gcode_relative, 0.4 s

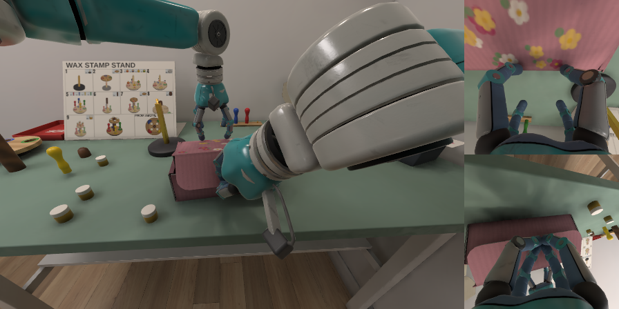R 380 -9 925, 57 37 -73, 33 72 61, 0, tips 0 -7 122, 8 0 124, 0 7 123, -8 0 123. L 582 26 944, 15 1 -99, -78 62 -11, 78, tips 0 45 123, 46 0 123, 0 -46 123, -46 0 123. Base. Head -3 30. Camera 165 -5 1101, 86 -5 -50, -5 -100 0

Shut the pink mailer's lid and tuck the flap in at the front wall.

T1 G91 G1 X25.1 Y3.6 Z12.3 A0.0 B0.0 C0.0 S0.2
T2 G91 G1 X0.0 Y0.0 Z0.0 A0.0 B0.0 C0.0 S81.9
